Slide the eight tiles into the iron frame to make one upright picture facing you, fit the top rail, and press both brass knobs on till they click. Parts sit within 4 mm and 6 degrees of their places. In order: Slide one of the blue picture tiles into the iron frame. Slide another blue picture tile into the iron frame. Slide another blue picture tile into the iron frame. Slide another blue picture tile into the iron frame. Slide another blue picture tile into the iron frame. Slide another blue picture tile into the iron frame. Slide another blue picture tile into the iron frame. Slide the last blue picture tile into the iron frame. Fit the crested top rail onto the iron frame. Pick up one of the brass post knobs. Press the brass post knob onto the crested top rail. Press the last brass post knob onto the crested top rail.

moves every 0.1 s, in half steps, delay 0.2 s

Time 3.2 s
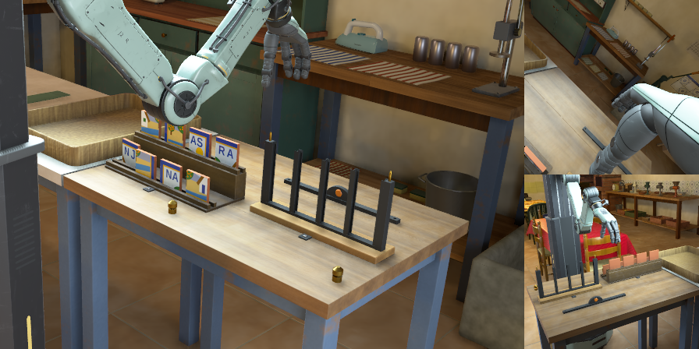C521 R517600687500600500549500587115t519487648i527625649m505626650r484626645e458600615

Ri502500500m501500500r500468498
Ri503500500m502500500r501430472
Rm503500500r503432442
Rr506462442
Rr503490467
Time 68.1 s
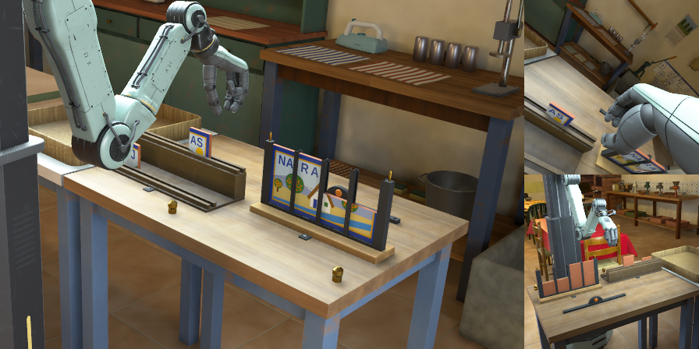C521 R481619676508600500569494573024t519535649i531578650m508578650r486548580e426620596

R415520555502502501500
R415522553502502501500
R415524553499502502500
R415526555
R415530553501502503500
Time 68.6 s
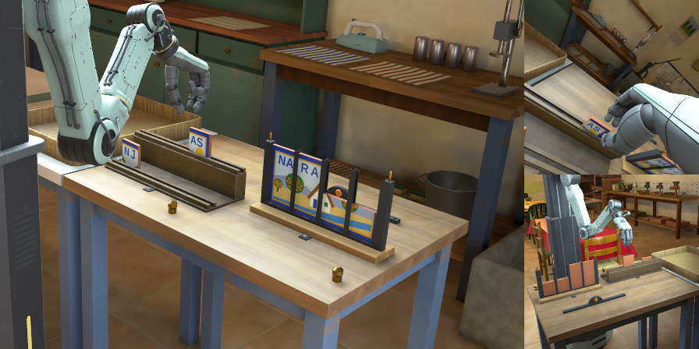C521 R457624691508600499570495571024t519535649i531578650m508578650r486548580e417620600

R418532551
R420536552502502501500
R421542550
R426550546501502503500
R435556540
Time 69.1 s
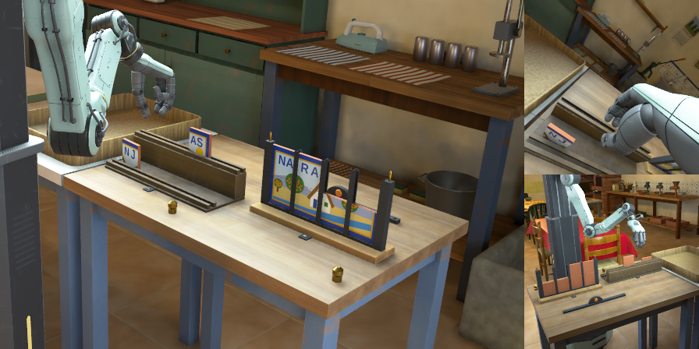C521 R434634706508600499572495569024t519535649i531578650m508578650r486548580e410618606

R451558529
R470554519
R487540508502502501500
R497526501
R500512500
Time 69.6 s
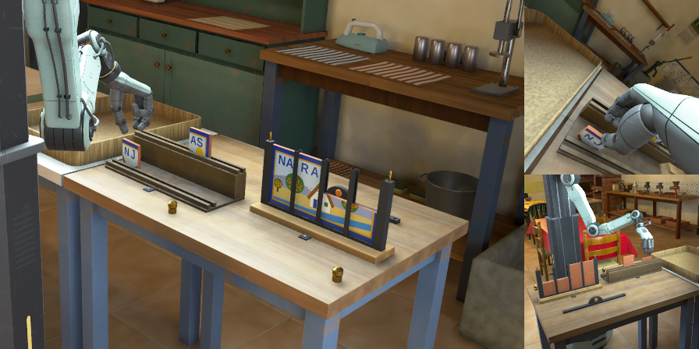C521 R420649715507600499573496568024t519535649i531578650m508578650r486548580e404617609

hold
hold
hold
R503518499t500504500i500496500m500496500
R503536499t500505500i500495500m500494500
R501542498t500505500i500495500
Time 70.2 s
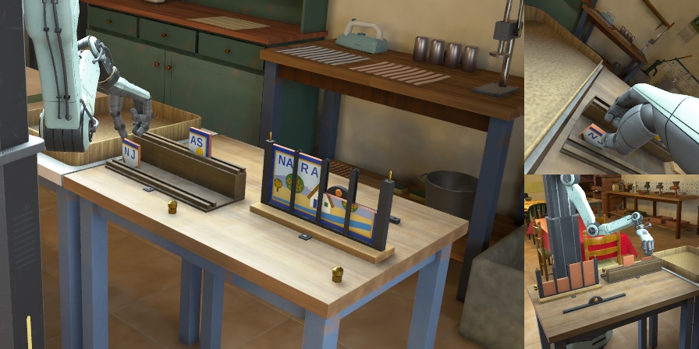C521 R420651715507600500573495568024t519535649i531578650m508578650r486548580e404617608

R500534500t500505500i500494500m500494500
R500520500t500505500i500495500m500494500
Rt500505500i500494500m500494500
Rt500502500i500494500m500494500
Rt500500499i500494499m500499499
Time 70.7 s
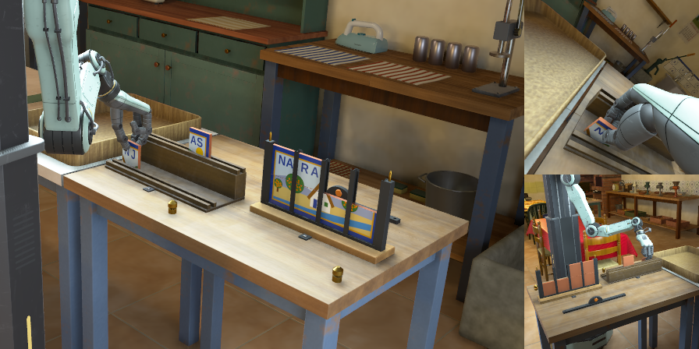C521 R420660715507600500573495568007t519542649i531568650m508568651r486548580e405618606

Rt501508498i499497499m500496498
Rt502520494i498494497m499493496r500501497
Rt503529489i497490495m499488494r500500496
Rt504529488i497487494m499486493
R500494500i497486494r500500497
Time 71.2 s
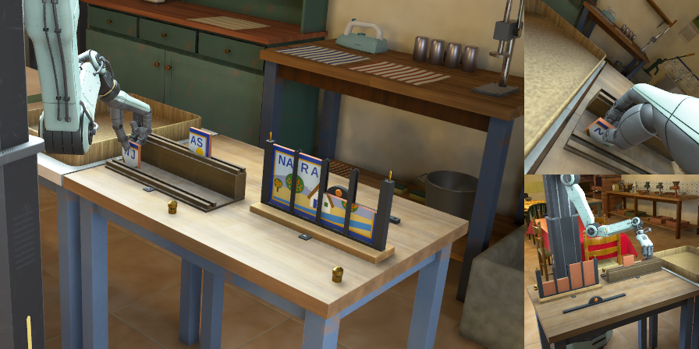C521 R420660715506600500573495568004t519544649i531566650m508567650r486549578e405618606

R503474499r500500497
R506450496t503527489r500500497
R522430485r500501497
R542422472498498499500r500501497
R560426462
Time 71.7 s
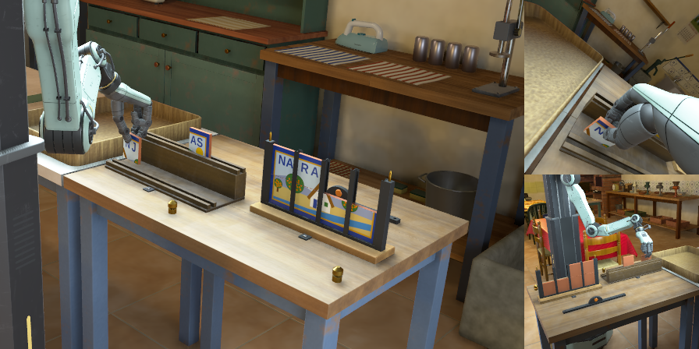C521 R421652714506600500573495568003t520545648i530567650m509567650r486549573e405618607

R571432455499498502500r500501497
R578440449
R578446447
R578450447498498499500r500501498
R580452448
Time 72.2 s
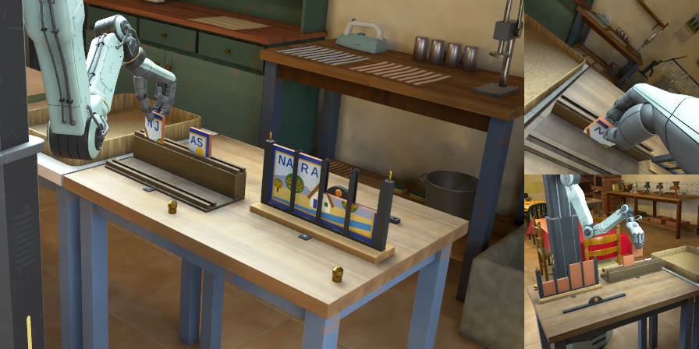C521 R439633702506600500572496569003t520545648i530567650m509567650r486550569e410619603

R583456445
R585458445
R585460445501498498500
R583462445
R584466443498500499500
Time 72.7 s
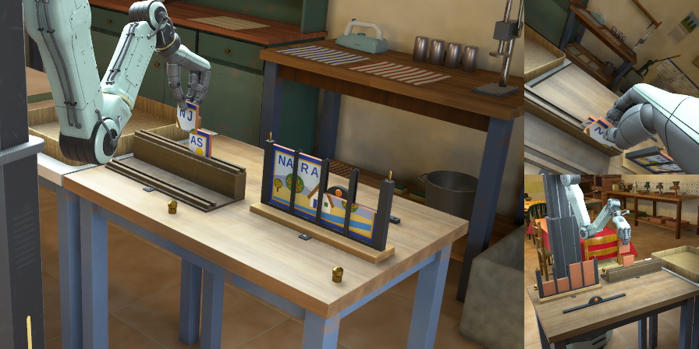C521 R462621687506600500571496570003t520545648i530567650m509567650r486551567e418620600

R586466444498500499500
R588468444
R586470444498498499500
R587470442
R589472442
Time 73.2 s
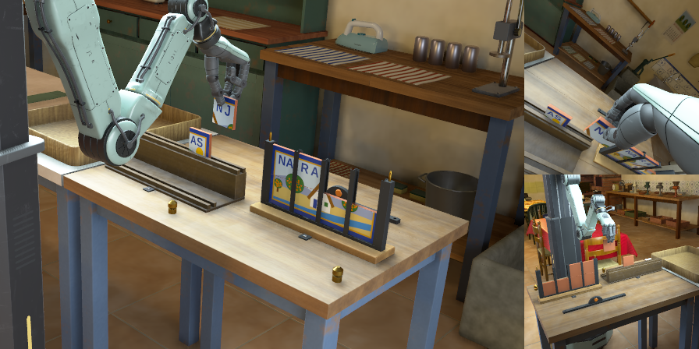C521 R486612671506600500570496571003t520545648i530567650m509567650r486551567e428618599

R589476442500500500500
R589478442
R589480442501498498500
R587482442
R587486440
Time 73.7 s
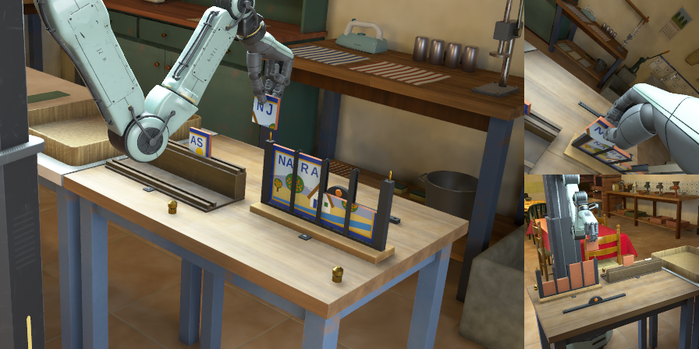C521 R511605654506600500569496572003t520545648i530567650m509567650r486551567e444614597

R589490441498500499500
R589496441498498499500
R589500442
R583510445
R573522452501500498500
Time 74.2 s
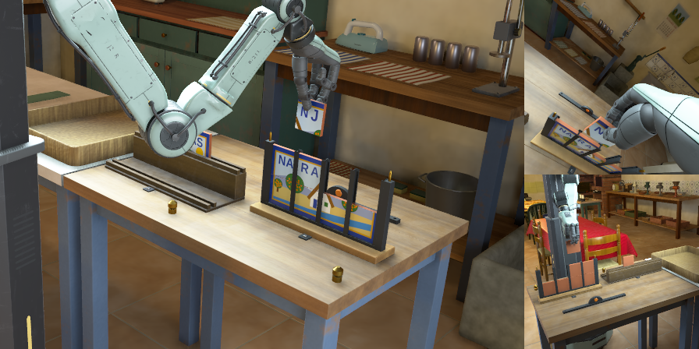C521 R538603636505600500568497574003t520545648i530567650m509567650r486551567e462607590

R551534465
R533542478
R514538490
R503526497
R500512500
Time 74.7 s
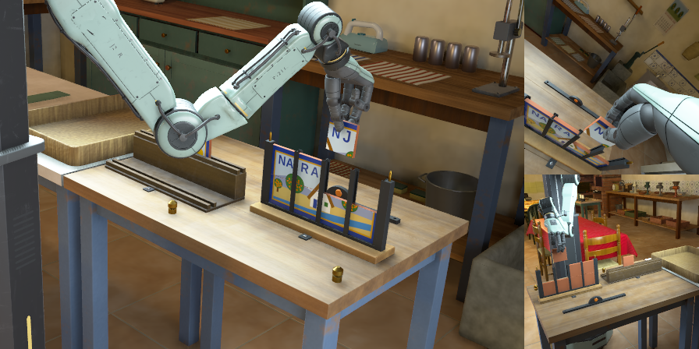C521 R551611627506600500567496574003t520545648i530567650m509567650r486551567e465606585

hold
R497500501
Rt502527489m498485492
hold
R500498500500498500500
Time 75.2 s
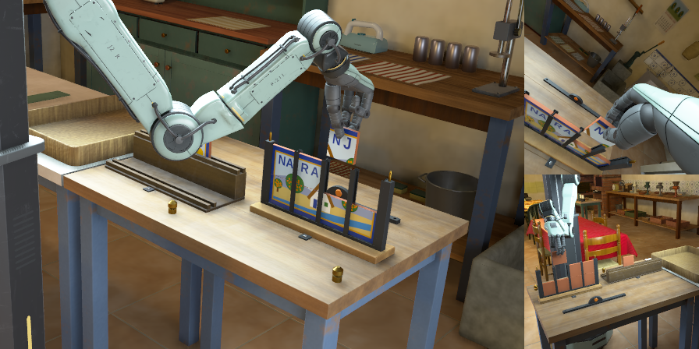C521 R551614627506600500568496574003t520545648i530567650m509567650r486551567e463607584

R498502499501498498500
R498508499501496496500
R498514499501496496500
R498518499
R497528501
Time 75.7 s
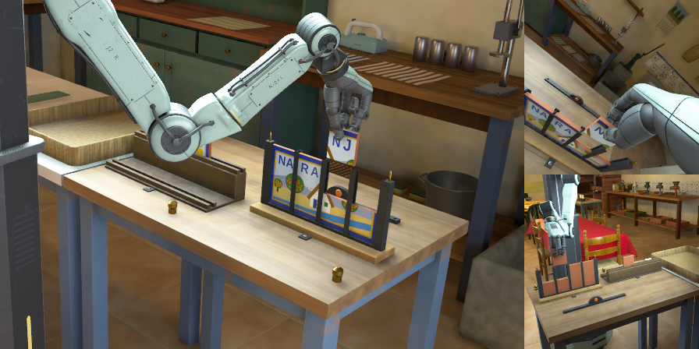C521 R551615627508600501566494575003t519545648i530567650m507567650r486551567e462608584

R499538502
R500548500
R500556500
R498556499
R498546499
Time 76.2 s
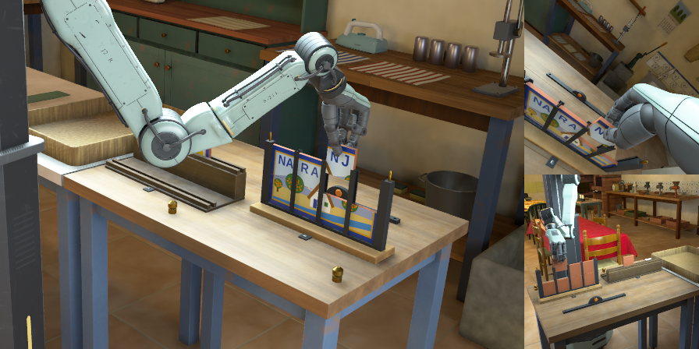C521 R551627627508600501566494575003t519545648i530567650m507567650r486551567e457612582

R498534499
R500522500
R500512500t501514496i499493498m500493497
R500506500t499500500i500499500m500499500
Rt500499500i500501500m500501500
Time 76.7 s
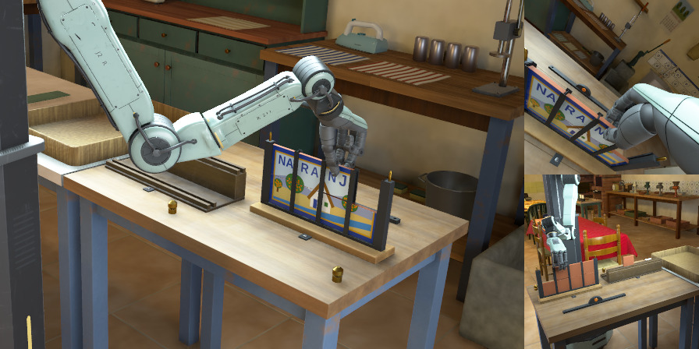C521 R551636627508600501566494575003t519544649i530567650m507567650r486551567e453614581

hold
Rt500500499i500501499m500501499
Ri500501500m500501500
Rt500496500i500505500m500505500r500500501
Rt501492500i500509500m500509500r500498506
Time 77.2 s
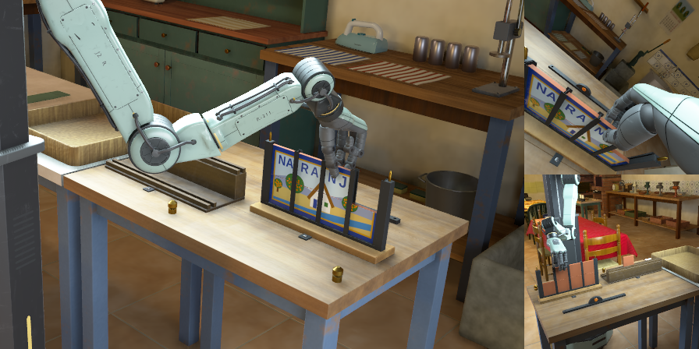C521 R551637627508600501566494575007t519542649i530568650m507569650r486551567e453614581

Rt501492500
Rt501496500m501505500r500499506
Rt500499500i501502500r500499507
hold
Rr500499504
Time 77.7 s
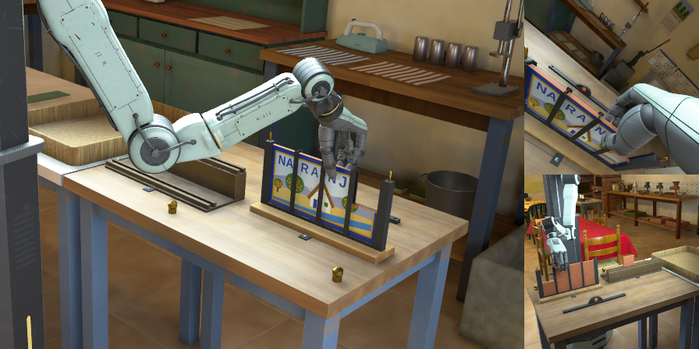C521 R551637627508600501566494575024t520534648i530577650m508578650r486549574e453614581

Rr500500502
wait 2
R500476500
R497452501
R491440507
R481438517
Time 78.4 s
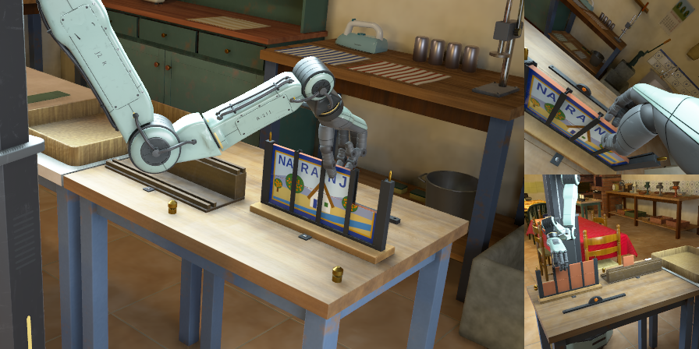C521 R551635627508600501566494575024t519534649i531578650m508578650r486548580e454613581

R460442535
R439452551
R425464562
R420474565499500502500
R421482567
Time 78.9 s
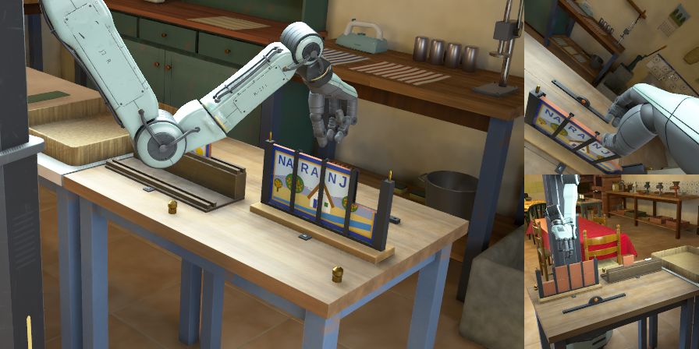C521 R543619634509600501566493575024t519534649i531578650m508578650r486548580e454612585

R420488569
R418494568499500502500
R418496568
R419500567499500502500
R421502567
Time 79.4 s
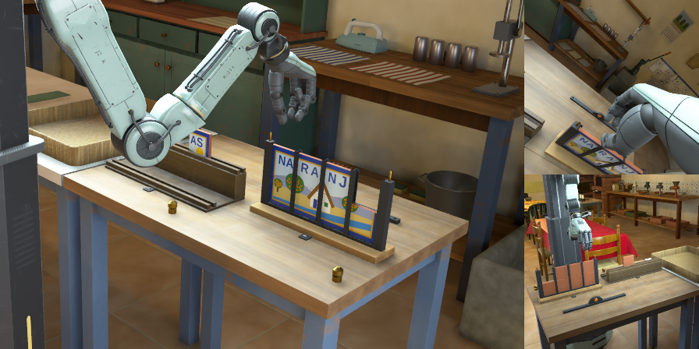C521 R520614653508600500566494575024t519534649i531578650m508578650r486548580e445615593

R420506569
R418510568501500503500
R419512567
R421516567
R421522565
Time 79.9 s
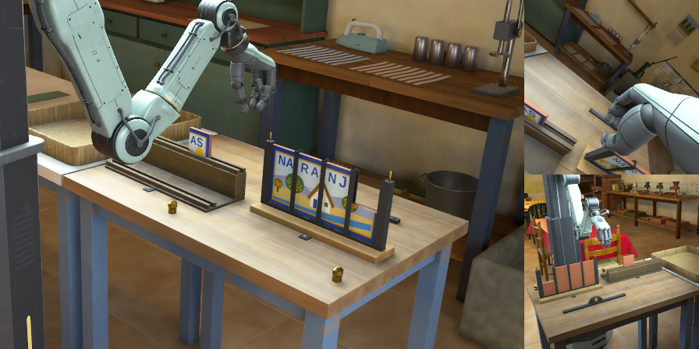C521 R497615672507600500566495575024t519534649i531578650m508578650r486548580e434617599

R421528565499502502500
R427536561
R433544557
R449550541
R468550525
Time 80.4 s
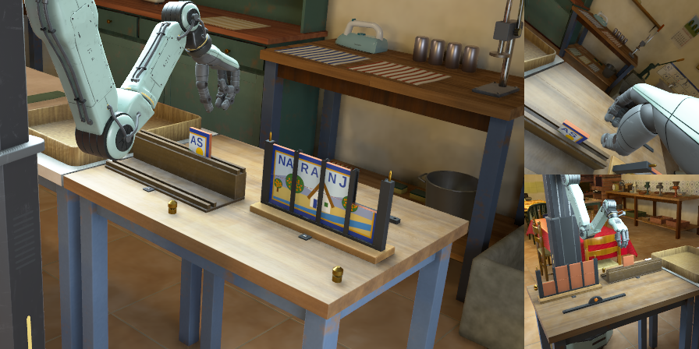C521 R474623692507600499567496574024t519534649i531578650m508578650r486548580e423618604

R486540510
R497526503
R500512500
R500504500
hold
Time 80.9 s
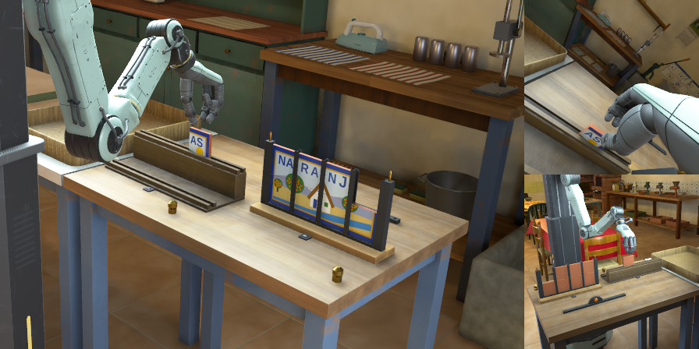C521 R468634697507600499567496574024t519534649i531578650m508578650r486548580e420619602

hold
R501518498t500501500i500499500m500498500
R501536498t500505500i500495500m500494500
R500540500
R502532501t500504500i500495500m500494499
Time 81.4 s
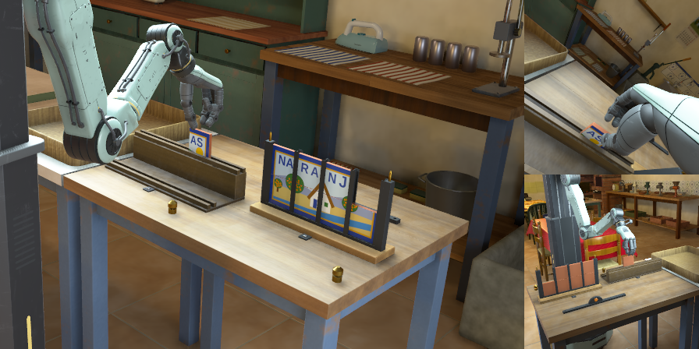C521 R468637697506600500567496574023t519535649i531577650m508577650r486548580e420619601

R500520500t500504500i500495500m500494499
Rt500504500i500495500m500495500
Rt500504500i500495500m500496500
Rt500504500i500495500m500501500
Rt500499500i500495500m500501500
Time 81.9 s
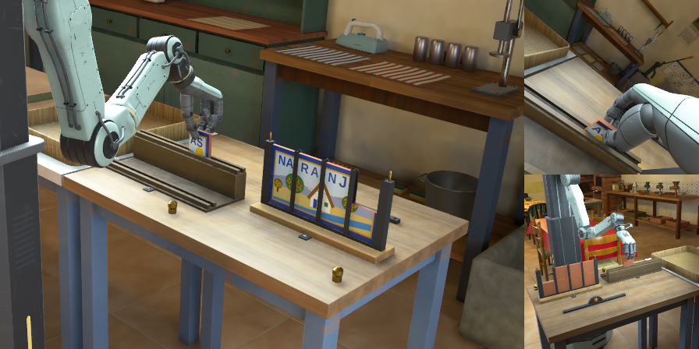C521 R468643697506600500567496574008t520541649i531569650m508568650r486548580e419620598

Rt500502499i499499499m500498499
Rt501512496i498495497m499493497r500500498
Rt502523492i498491496m499489495r500500496
R500496500t503529489i498487495m499487494
R501476498t503527489r500500496
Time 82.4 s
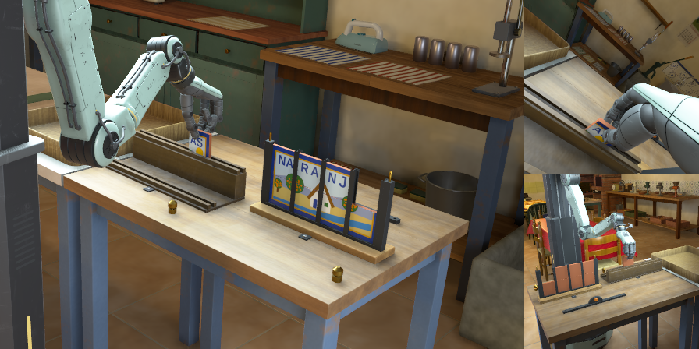C521 R468643697506600500567496574005t519543648i530566649m508567649r486548579e419620598

R503452497i497487495r500500497
R517430487r500500497
R530418475r500501497
R546418461
R558428451r500501497
